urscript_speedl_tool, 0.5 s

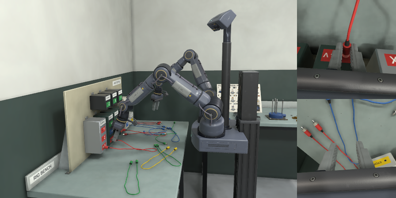R 46 412 1992, -17 98 12, -59 0 -81, 34. L -219 497 1491, -35 93 7, -20 0 -98, 14. Base. Camera 574, 0 16 99, 100 2 0

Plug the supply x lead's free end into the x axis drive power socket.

speedl(in_tool([0.000, -0.001, 0.000, 0.00, 0.00, 0.00]), a=5) # right
rq_move(175) # right
speedl(in_tool([-0.017, -0.001, 0.006, 0.00, 0.00, 0.00]), a=5) # left
rq_move(255) # left
set_base([-0.001, 0.000, 0.002])
